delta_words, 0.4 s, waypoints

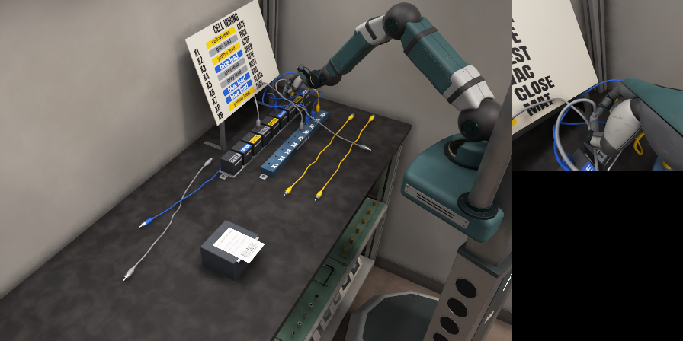R 104 903 1579, -71 70 8, 11 0 99, 3, tips 18 31 109, 19 54 110, 7 45 62. Base. Camera 1027, 0 63 77, 100 0 0

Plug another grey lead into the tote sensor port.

R left 6 down 22 away 5 tipleft 1 close 3t501511492i503483488m500500500 B500500500
